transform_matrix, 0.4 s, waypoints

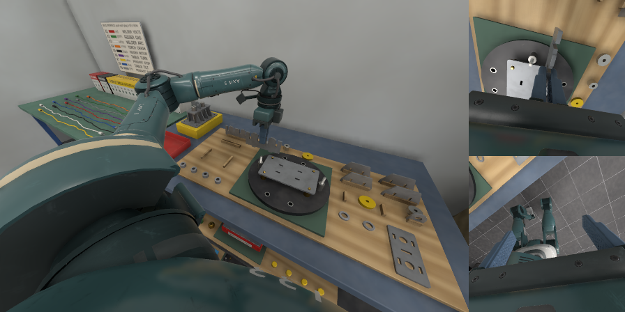R 303 -180 343, 0 0 -100, 0 -100 0, 110. L 456 340 138, -1 -1 -100, 94 34 -1, 4. Base. Head 49 40. Camera 85 64 440, 50 58 -64, 76 -65 0
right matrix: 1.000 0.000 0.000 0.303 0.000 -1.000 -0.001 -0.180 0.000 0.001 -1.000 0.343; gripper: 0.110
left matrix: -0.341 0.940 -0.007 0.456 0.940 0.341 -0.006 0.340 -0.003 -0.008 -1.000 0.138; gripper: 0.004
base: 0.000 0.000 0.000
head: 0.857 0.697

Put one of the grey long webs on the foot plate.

right matrix: 1.000 0.000 0.000 0.303 0.000 -1.000 0.000 -0.180 0.000 0.000 -1.000 0.344
left matrix: -0.340 0.940 -0.009 0.450 0.940 0.340 0.001 0.236 0.004 -0.009 -1.000 0.155; gripper: 0.000
base: -0.001 0.000 0.000
